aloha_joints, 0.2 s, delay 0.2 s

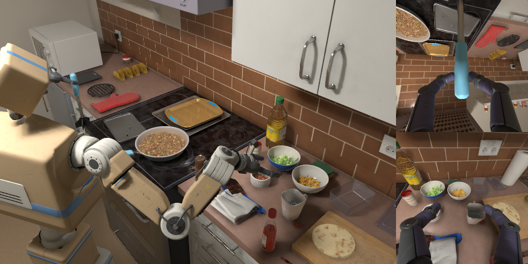R joints -11 48 64 107 -68 -50 170, 340 -742 1152, 66 -58 -48, -66 -75 0, 84, tips 0 -50 146, 0 50 147. L joints 129 45 -106 120 -57 -18 58, 517 199 1280, 79 -25 -57, 30 95 0, 22, tips 0 19 145, 0 -20 146. Torso joints 610. Base. Camera -640 -834 1946, 78 29 -56, 33 -94 -3
[2.252, 0.782, -1.843, 2.093, -1.000, -0.310, 1.009, 0.17, 0.000, 0.019, 0.145, 0.000, -0.020, 0.146, -0.189, 0.841, 1.111, 1.859, -1.192, -0.868, 2.963, 0.67, 0.000, -0.050, 0.146, 0.000, 0.050, 0.147, 0.610, 0.000, 0.000, 0.000]

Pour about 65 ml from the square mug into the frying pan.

[2.255, 0.779, -1.842, 2.095, -1.003, -0.309, 1.013, 0.06, 0.000, -0.010, 0.129, 0.000, 0.023, 0.118, -0.191, 0.839, 1.115, 1.858, -1.190, -0.865, 2.958, 0.67, 0.000, -0.050, 0.146, 0.000, 0.051, 0.146, 0.611, -0.001, -0.008, 0.018]
